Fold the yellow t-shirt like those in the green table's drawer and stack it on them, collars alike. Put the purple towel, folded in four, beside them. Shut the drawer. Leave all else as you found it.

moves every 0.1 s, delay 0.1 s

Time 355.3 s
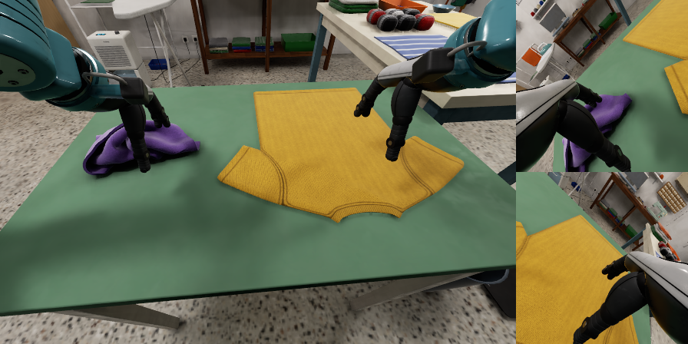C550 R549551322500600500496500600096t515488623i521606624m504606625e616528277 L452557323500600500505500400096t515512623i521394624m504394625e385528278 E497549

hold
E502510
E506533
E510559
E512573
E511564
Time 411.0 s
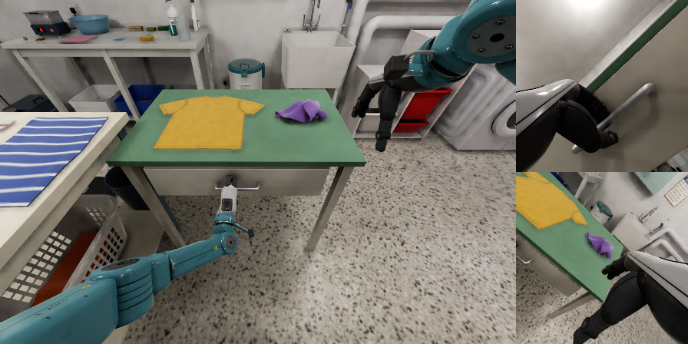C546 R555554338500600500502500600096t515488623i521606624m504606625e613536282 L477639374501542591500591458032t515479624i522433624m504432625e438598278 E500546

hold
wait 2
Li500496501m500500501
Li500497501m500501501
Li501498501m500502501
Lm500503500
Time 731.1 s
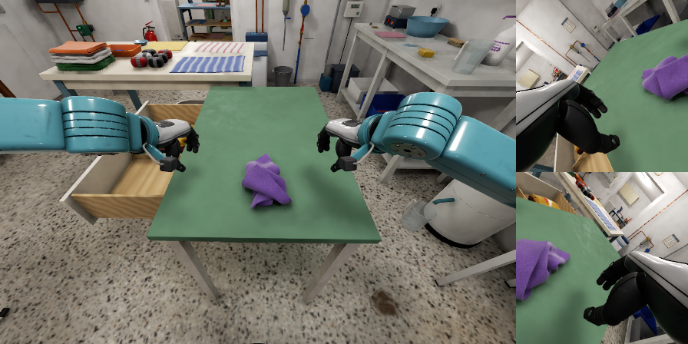C546 R542578343501598521475480595045t515517625i521576625m504577625e612557277 L456578344500598521473520406044t515482624i521423626m504424625e384520280 E500546

B471500497
B487500498
hold
hold
hold
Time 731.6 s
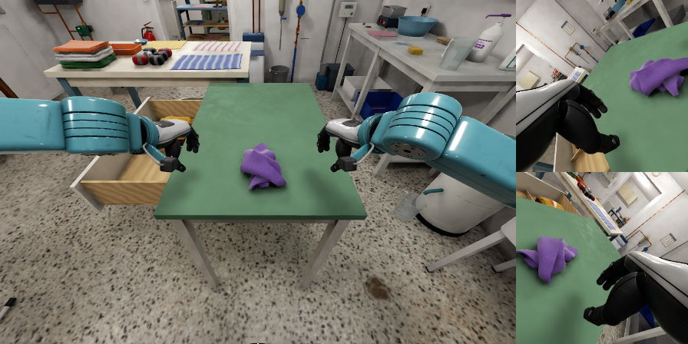C546 R542578343501598521475480595045t515517625i521576625m504577625e612557280 L456578344500598521473520406044t515482624i521423626m504424625e383520282 E500546

hold
hold
hold
hold
hold
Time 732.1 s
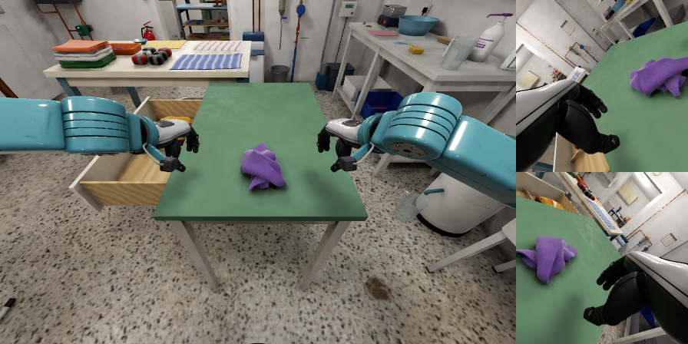C546 R542578343501598521475480595045t515517625i521576625m504577625e612557280 L456578344500598521473520406044t515482624i521423626m504424625e383520282 E500546

R495503498503497500500t500506500i500495500m500495500 L500500504t500495500i500506500m500504501
R490507497507495501500t500512500i500489500m500489500 L500501508499500499500
R486510496510493501500t500505499i500497500m500499500 L500502511498500499500t500495500i500506500m500505500
R483512496512491502500t501514497i500492498m500496499 L500501513498499499500t500496500i500504500m500505500
R482514495513489502500t500503500i500497500m500496500 L500501514498499499500t501494499i500505499m500503499
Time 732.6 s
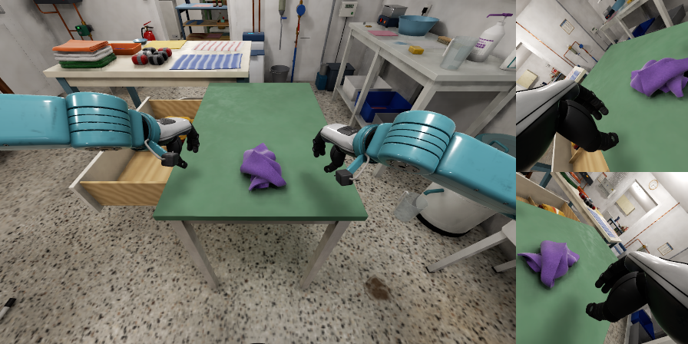C546 R537581342498595531468470590030t515525624i521569625m504571625e612562277 L456578348501598519473518405033t515477624i521430626m504428625e385521284 E500546

R481514494513489502500t500505499i500495499m500496499 L500502514498500499500t500499500i500501500m500502500
R481513495513490502500t501513496i500490497m500494498 L500502514498500499500t500496499i500503499m500502499
R481513495513490502500t500499500i500501500m500499500 L501501514498500498500t501491498i500506498m500504499
R482514495513490502500t500504499i500498500m500498500 L501501514t500501500i500499500m500501500
R481514496513490502500t499491502i500505502m500501501 L501502513498499499500m500499501
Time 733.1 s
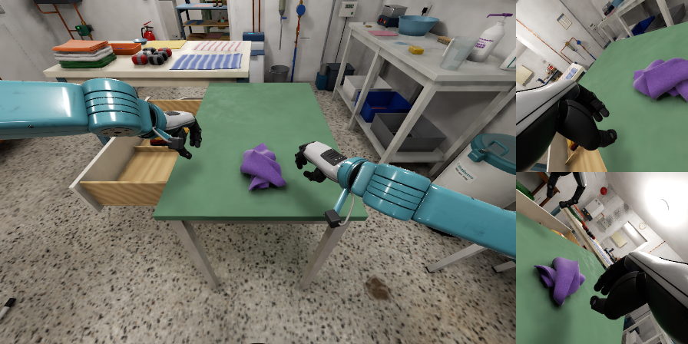C546 R527588340487584552453448572014t516535622i521562624m504565624e612572270 L457579355503599515474515405020t516469623i521436624m504433624e388521287 E500546

R477517496514493502500t500500501i500500501e497511495 L502503514e510497508
R472519496515496502500t499494502i500503501e481533491 L503503516498499500500
R470519496515498502500 L504502517497498501500
R471520497515499503500 L504503516497498501500
R471518497516499503500t500499500 L505501516498499501500
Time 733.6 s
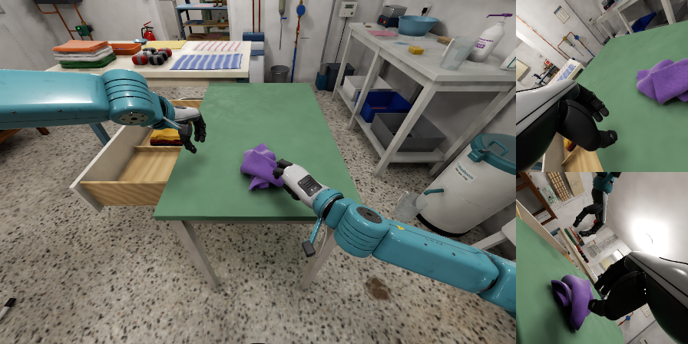C546 R512597339478567571449430550021t515529624i521565625m504566625e602589265 L458581363502599510477510403028t515475624i521432625m504432625e395520292 E500546

R471519496515498503500 L505502515498499500500
R478515498512499502500e475524484 L504502512498499500500
R486510499508499501500e483514490 L503502508
R493504499
hold
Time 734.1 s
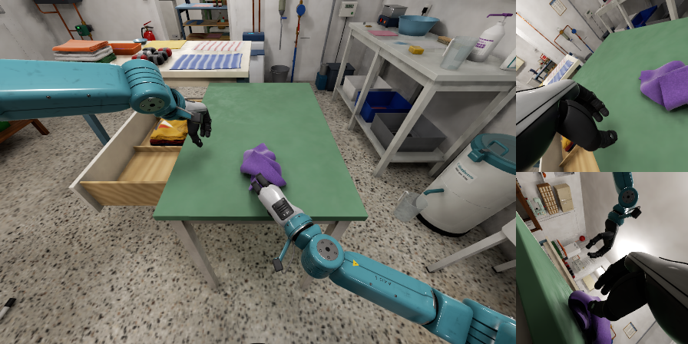C546 R500604338474550582450420533022t515529624i521565625m504566625e590601257 L461582369502600507478507403028t515475624i521432625m504432625e400521295 E500546

R500500500
hold
R500500501
R499501503
R498503505
R496505507
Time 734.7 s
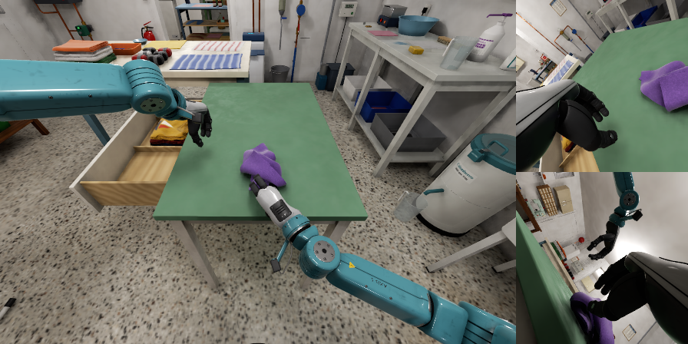C546 R500604339474550583450420533022t515529624i521565625m504566625e589601258 L461582369502600507478507403028t515475624i521432625m504432625e400521295 E500546

R495506509
R495506510
R496506510
R497504511
R498503512
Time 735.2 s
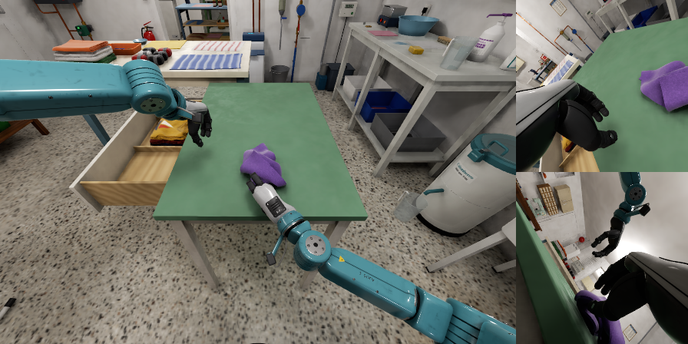C546 R498608344474550583450420533022t515529624i521565625m504566625e585602260 L461582369502600507478507403028t515475624i521432625m504432625e400521295 E500546

R498501513
R498501512
R498501512
R498500512e495498509
R499500510e497498507
